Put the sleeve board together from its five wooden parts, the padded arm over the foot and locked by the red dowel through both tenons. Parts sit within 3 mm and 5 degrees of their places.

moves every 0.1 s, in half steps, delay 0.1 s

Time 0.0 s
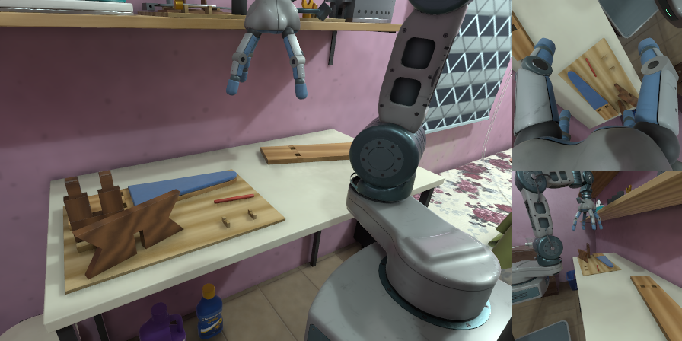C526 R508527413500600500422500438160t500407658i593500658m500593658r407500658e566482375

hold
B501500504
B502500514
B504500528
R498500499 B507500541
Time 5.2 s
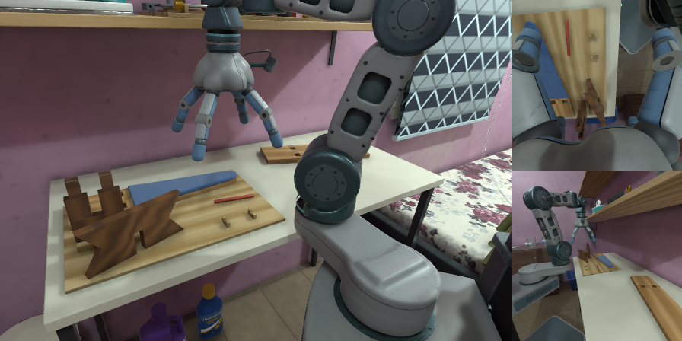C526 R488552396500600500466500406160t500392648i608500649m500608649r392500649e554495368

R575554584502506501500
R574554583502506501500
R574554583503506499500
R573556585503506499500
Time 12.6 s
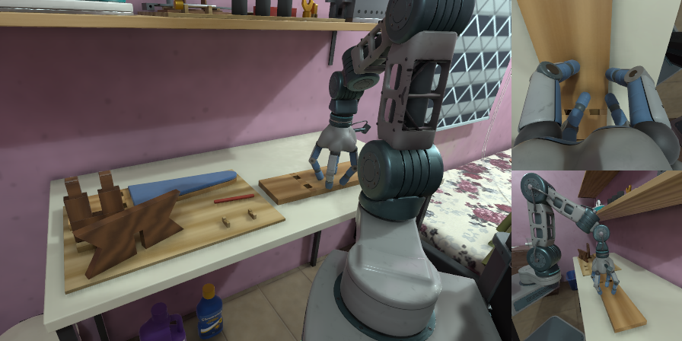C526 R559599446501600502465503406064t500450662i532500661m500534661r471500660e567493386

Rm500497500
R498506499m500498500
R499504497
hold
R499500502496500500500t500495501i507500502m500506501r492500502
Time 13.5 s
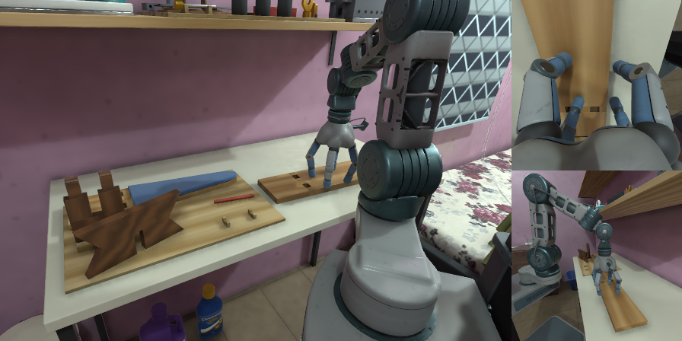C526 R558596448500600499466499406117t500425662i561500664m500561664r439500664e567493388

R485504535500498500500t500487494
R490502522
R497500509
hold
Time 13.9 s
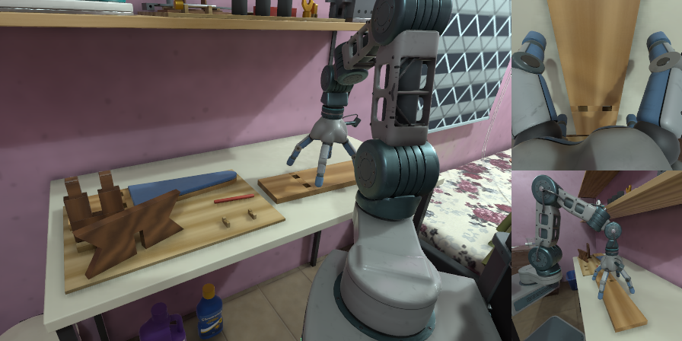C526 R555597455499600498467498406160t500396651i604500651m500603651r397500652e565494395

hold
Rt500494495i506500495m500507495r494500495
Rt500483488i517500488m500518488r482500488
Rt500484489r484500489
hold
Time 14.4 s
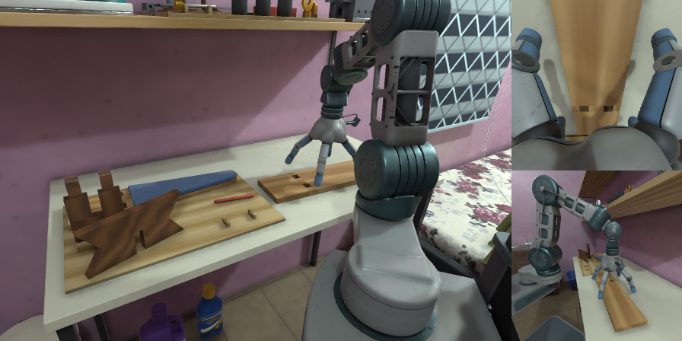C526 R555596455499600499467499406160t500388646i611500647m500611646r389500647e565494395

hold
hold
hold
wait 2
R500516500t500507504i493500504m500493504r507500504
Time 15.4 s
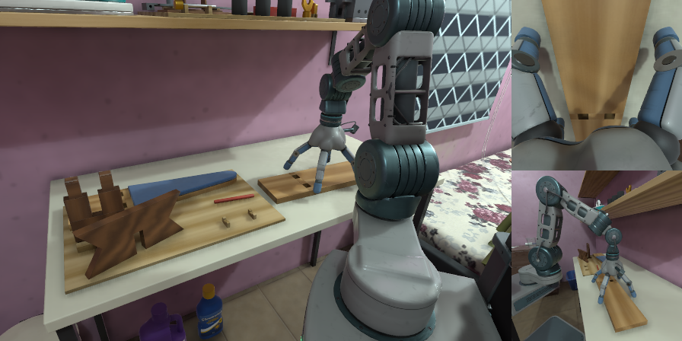C526 R555603455499600498467498406160t500392648i608500648m500609648r390500648e564495398

R500506500t500504503i496500503m500495504r505500504
Rt500510505i486500507m500485507r515500507
Rt500519507i470500510m500470510r529500510
Rt500503502i498500502m500497502r502500502
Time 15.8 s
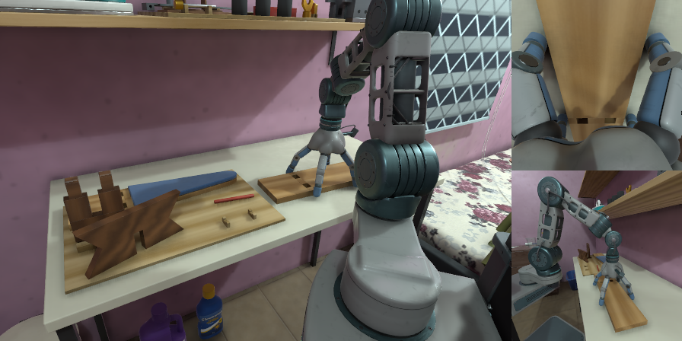C526 R555605455499600499467498406160t500400652i598500653m500598653r402500653e564496399

Rt500505504i496500503m500495503r504500504
Rt500521506i474500506m500474506r528500507
Rt500536507i450500506m500451506r552500506
R499500497t500545505i434500502m500434501r567500501
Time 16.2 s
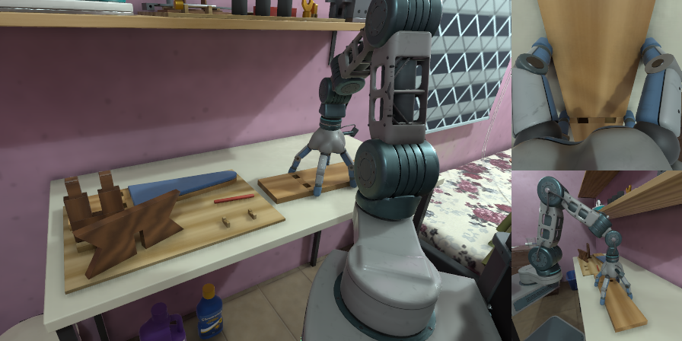C526 R555604455499600499467499406160t500407656i593500656m500593656r407500656e564495399

R499490497i434500502
R501482498i435500502m500436501
R500482500
hold
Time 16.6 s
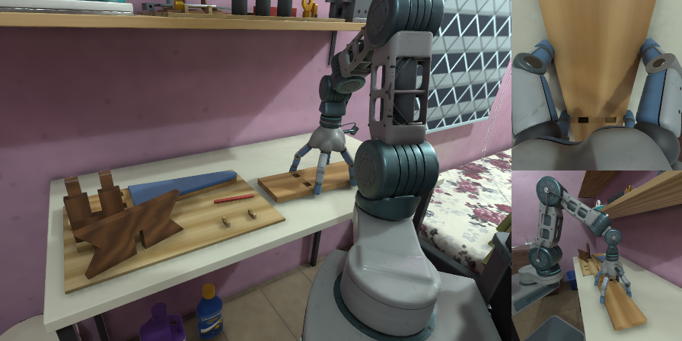C526 R555603455499600499467498406160t500409656i593500656m500592656r409500657e564495398

R499492502
hold
Ri435501502r563501501
R501496496i435501502r563501501
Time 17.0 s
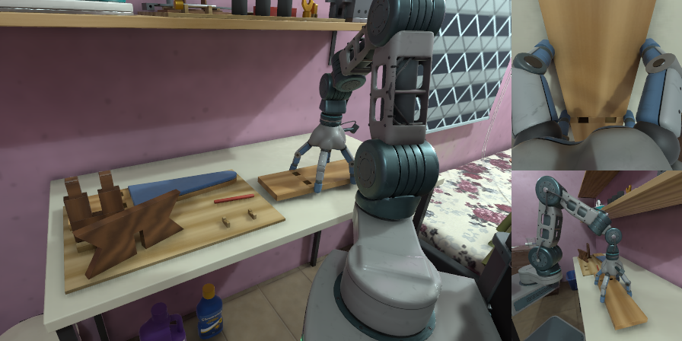C526 R555602455499600499467499406160t500409656i593500656m500592656r409500657e564495398

R508488479i435502502m501435501r563502501
R515484461i435502502m501435501r563502501
R518496451500502500500i435502502m501435501r563502501
R516514457i435502502m501435501r563502501
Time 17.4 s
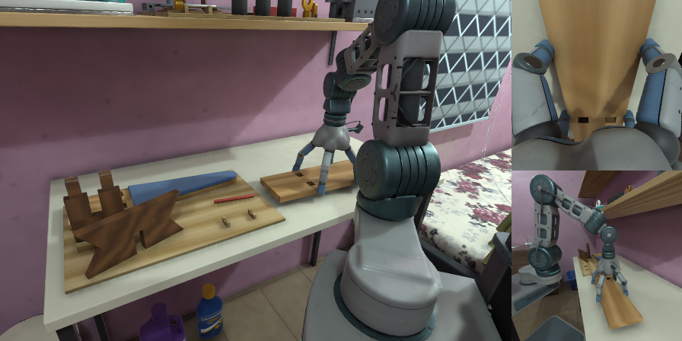C526 R557601448499600499466499406160t500409656i593500656m500592656r409500657e566493391

R507522475498502499500i435502502m501435501r563502501
R502520490i435503502m501435501r563503501
R501512498i435503502m501435501r563503501
R501504498i434503501m501435501r563503501
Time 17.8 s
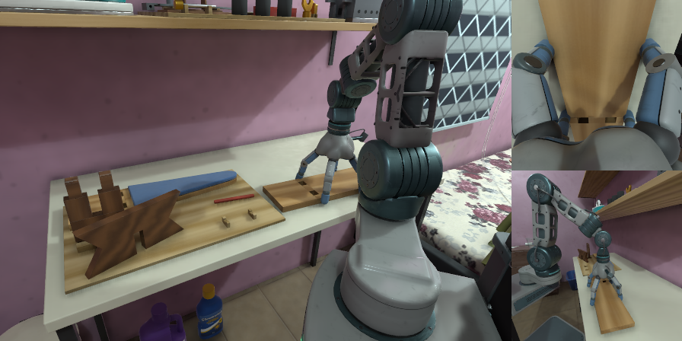C526 R558604445499600499465499406160t500409656i593500656m500592656r409500656e567493391

Rt500541505i434503501m502435501r563503501
Ri434503501m502435501r563503501
R500508500t500531506i450503506m501451505r548503505
R500506500t500510503i484501505m500484505r516501505
Rt500499500i501500500m500501500r499500500
R500504500t500497500i503500500m500503500r497500500
R500502500t500496500i504500499m500504499r496500499
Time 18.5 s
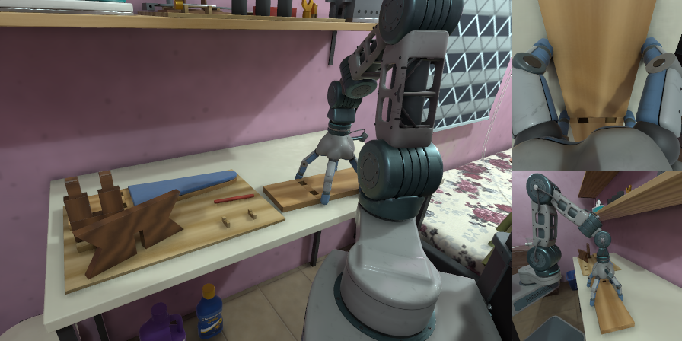C526 R558604445499600499465499406160t500406655i596500655m500595655r405500656e567493391

Rt500489496i509500495m500510495r490500495
R500496500500500500500i509500495r491500495
R500472500i504500498m500505498r495500498
R500454500t500501500i499500500m500500501r500500501
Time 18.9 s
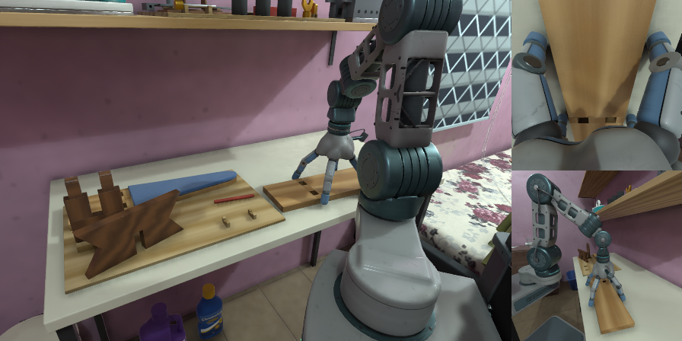C526 R558604445499600499465498406160t500396652i604500651m500604652r397500652e567493391

R500464500t500503501i497500501m500498501r502500501
Ri498500501
Ri499500501
Rm500499500
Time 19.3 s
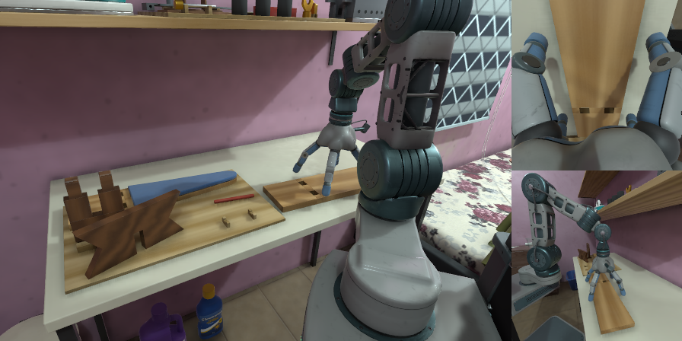C526 R558598445499600499465499406160t500398653i602500652m500602653r398500653e567493386

R497498497t500505504i495500503m500494504r506500504
R482488491500508500500t500511505i488500505m500489505r511500505
R460476481501518498500t500513504i488500504m500489504r512500504
R431466468501528498500t500513502i491500503m500489502r511500502
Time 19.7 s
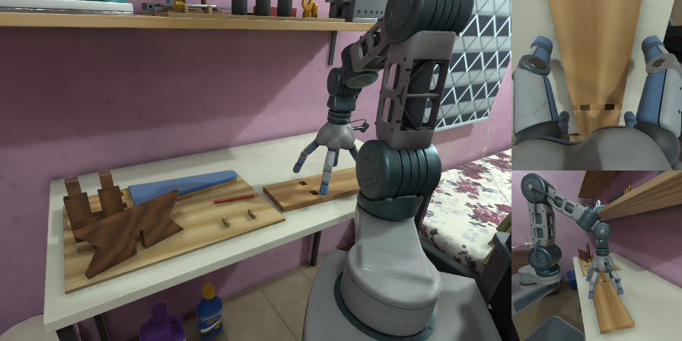C526 R556596444499600499461499408160t500406657i595500656m500595656r405500656e567492385

R410460456501536498500t500512500i486500501m500486501r513500501
R399458450500540500500t500511500i487500500m500488500r512500500
R397460449500540500500t500511500i489500500m500489500r511500500
R396462446500540500500t500511500i489500500m500489500r511500500
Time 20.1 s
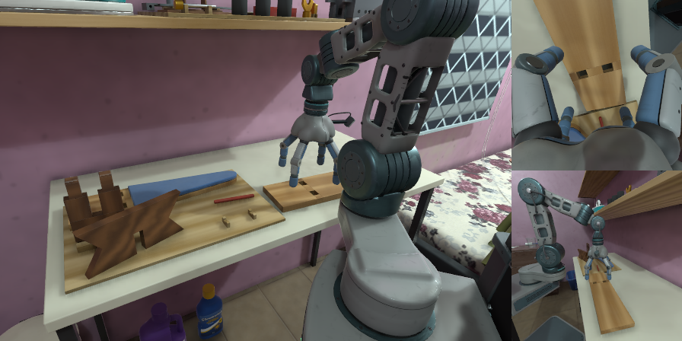C526 R537587434500600500438500421138t500422658i579500658m500579658r421500658e562492374

R394462446500538500500t500511500i488500500m500489500r511500500
R395460444497536501500t500511500i489500500m500489500r511500500
R397460444497536501500t500511500i489500500m500489500r511500500
R398462443497534501500t500511500i489500500m500489500r511500500
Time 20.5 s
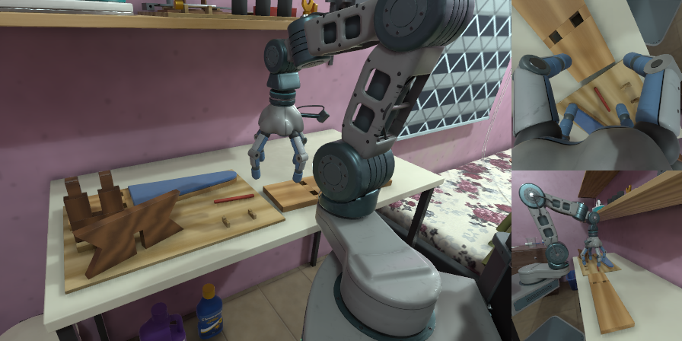C526 R514579422500600501419501442111t500436658i567500658m500567658r434500658e557494367

R396462442499532502500t500511500i489500500m500489500r511500500
R396462442499530502500t500512500i488500500m500489500r511500500
R396464442497530501500t500512500i488500500m500488500r512500500
R395466444498530499500t500513500i488500500m500488500r512500500
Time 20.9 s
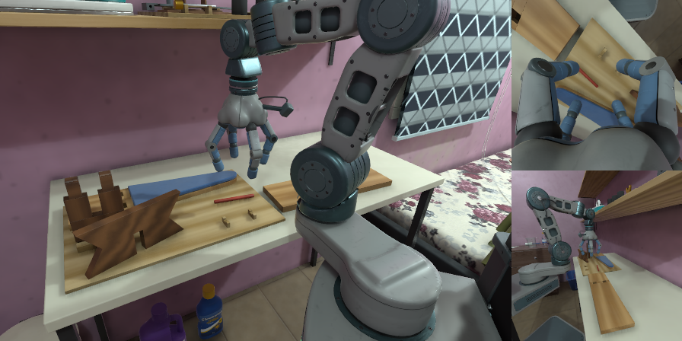C526 R492571410500600501407500463083t500451658i553500658m500553658r447500658e549494365

R394466446500528500500t500511500i488500500m500487500r513500500
R392468445499528502500t500506500i488500500m500488500r512500500
R392472447499528502500t500505498i494500498m500494498r507500498
R389476450499528502500t500513496i482500494m500482494r518500494
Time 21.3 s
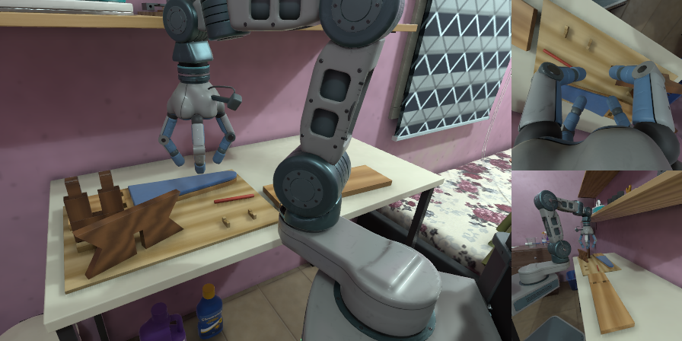C526 R469564397501600500401501484056t500463658i539500658m500539658r461500658e535493365

R388480452499528502500t500504499i494500498m500494498r506500498
R386484457499530502500t500506498i488500496m500487496r512500496
R384488461500530500500t500493502i506500503m500506503r494500503
R382496467502530501500r493500503
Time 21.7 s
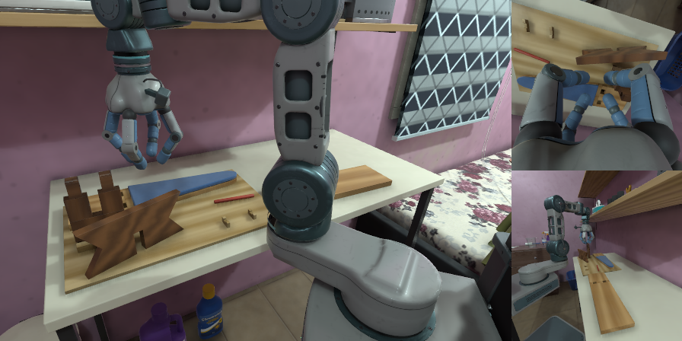C526 R445559387501600500400501506036t500471655i527500654m500527654r473500654e516492364

R387502471501530503500
R411510480501524503500
R440516488499516502500
R470512495
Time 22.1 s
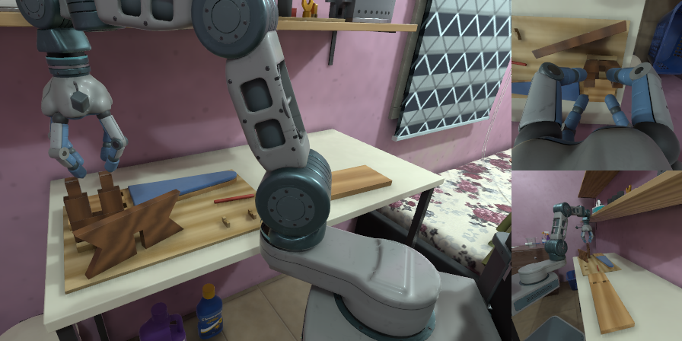C526 R424560381501600500403501525051t500465657i535500657m500535657r465500657e494497363

hold
hold
hold
hold
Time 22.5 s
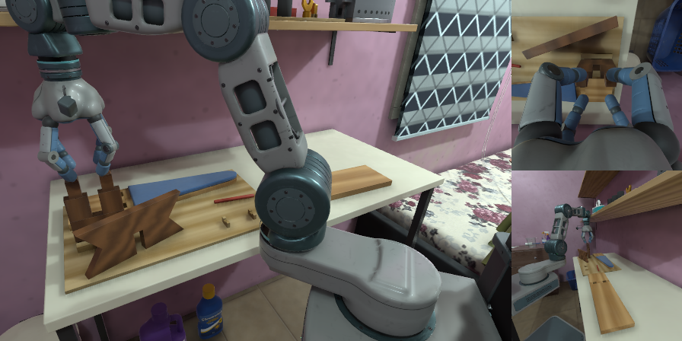C526 R421561381500600500404501527051t500465657i535500657m500535657r465500657e491498363

hold
R501522503
R501544503
R501562503
R500566500
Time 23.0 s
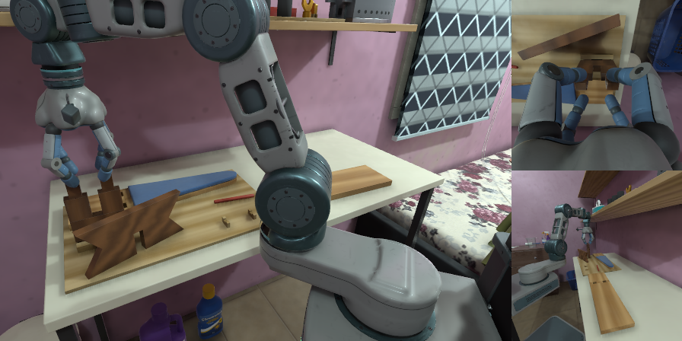C526 R422566381500600500404501526051t500465657i535500657m500535657r465500657e491498363

R500558500
R500544500
R502524501
hold
